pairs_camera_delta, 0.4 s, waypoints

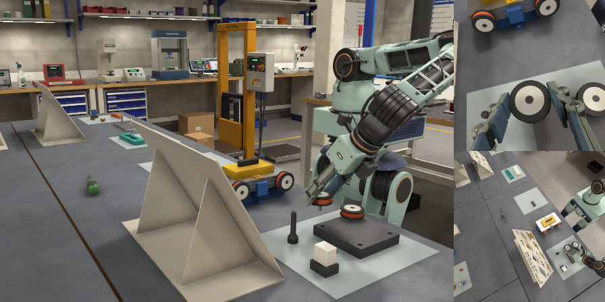R 218 100 946, -32 64 70, 84 -15 52, 56. Base. Camera 442, 0 -97 -26

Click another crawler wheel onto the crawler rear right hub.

position x=-84 y=-70 z=+73 rotation rx=-21.0 ry=+3.3 rz=-12.8 grip=-9 | base forward=+0 left=+0 turn_left=+0.0
